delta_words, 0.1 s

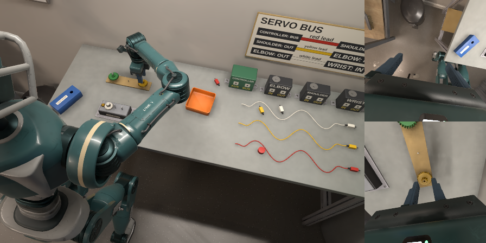R -166 971 781, -1 100 0, 23 0 97, 32. L -741 763 714, 0 100 0, 97 0 -24, 110. Base. Camera 1031, 1 87 50, 100 -1 0

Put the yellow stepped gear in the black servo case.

R down 2 near 1 tipaway 0
